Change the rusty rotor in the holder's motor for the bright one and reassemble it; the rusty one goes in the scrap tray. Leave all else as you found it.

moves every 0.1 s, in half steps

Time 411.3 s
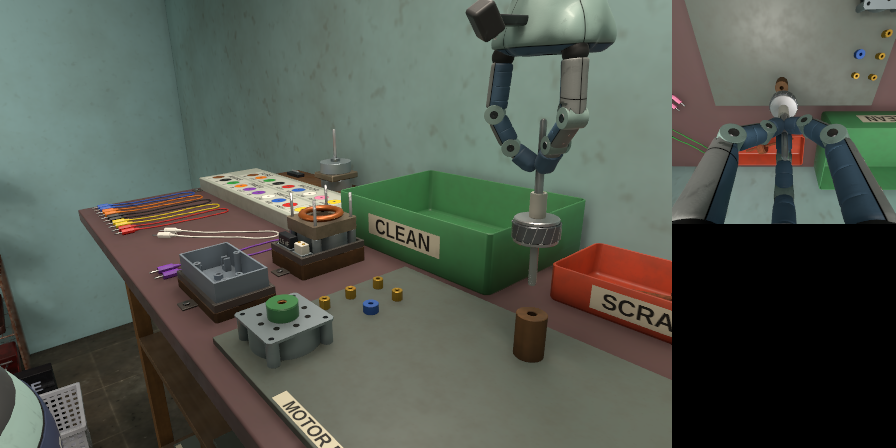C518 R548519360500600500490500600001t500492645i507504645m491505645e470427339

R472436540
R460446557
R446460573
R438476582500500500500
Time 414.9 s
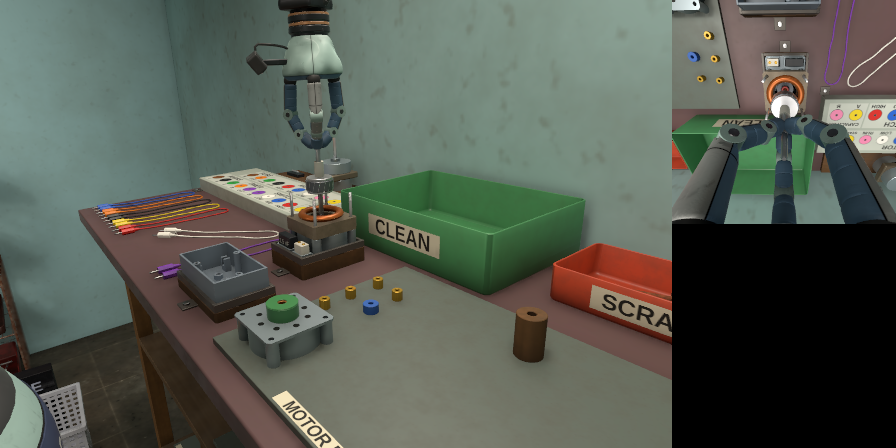C518 R493526433500600499491501600001t500493645i507504645m491505645e450427367

R498510499
R500508500
R501508498
R500510500
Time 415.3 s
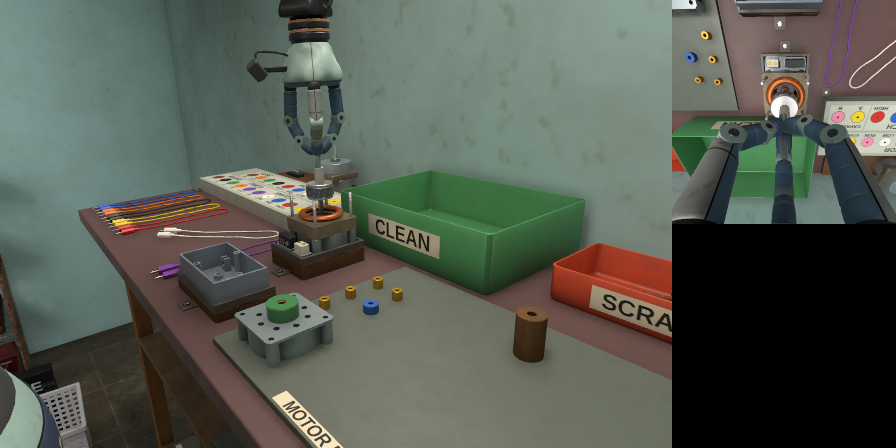C518 R493528433500600499491501600001t500493645i507504645m491505645e451428368

R500510500
R500510500
R500510500
R500510500
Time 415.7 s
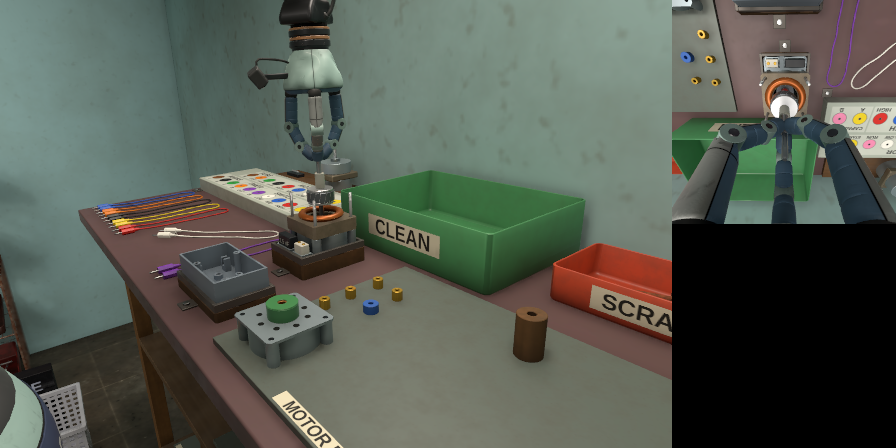C518 R493530433501600500491500600001t500493645i507504645m491505645e451428368

R500512500
R500516500
R500520500
R502500501500500500500
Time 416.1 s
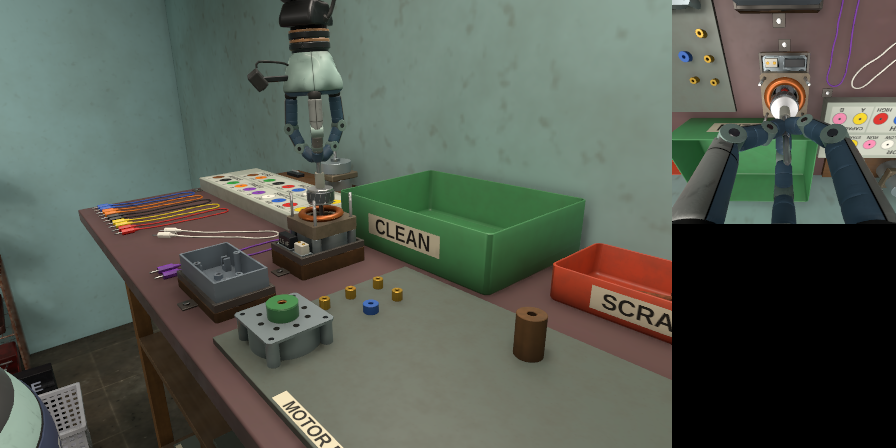C518 R493531434501600500491500600000t500494644i507504645m491505645e451429369

R501496498t500517489
Rm529485476
hold
hold
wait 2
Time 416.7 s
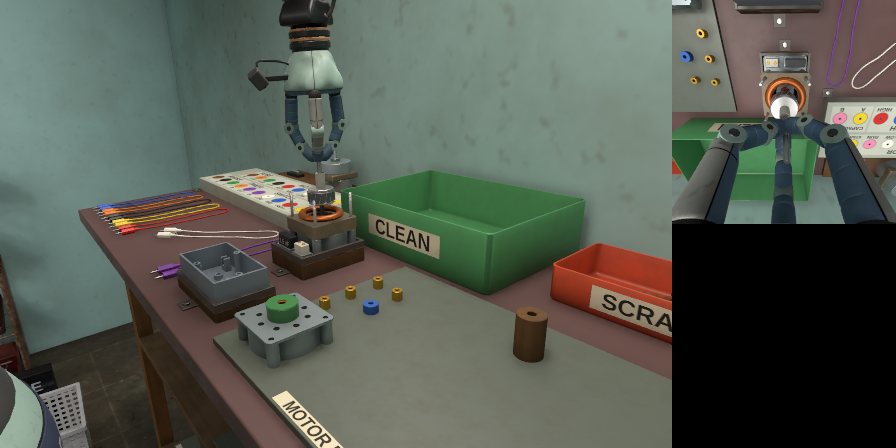C518 R493531433501600500491500600000t500494644i507504645m491505645e451428368

R498496499499500502500
R498492499i472489478m530486476
hold
hold
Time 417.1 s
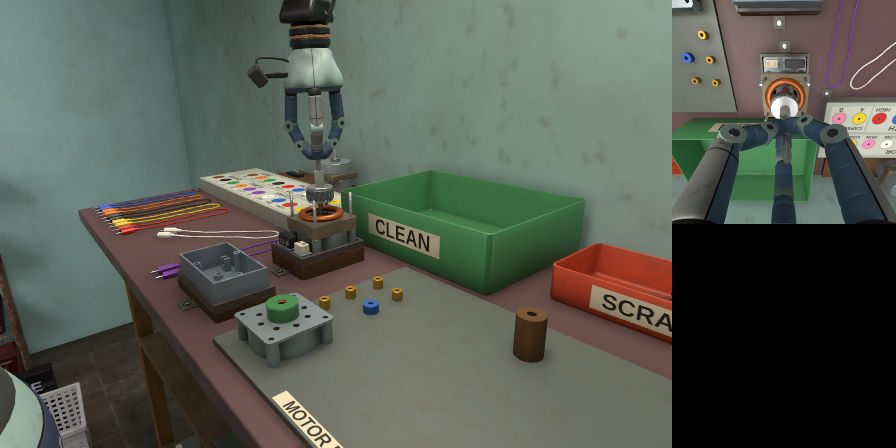C518 R493530433500600500491500600000t500494644i507504645m491505645e451428368

hold
hold
hold
Rt500516490i471489477m531486475
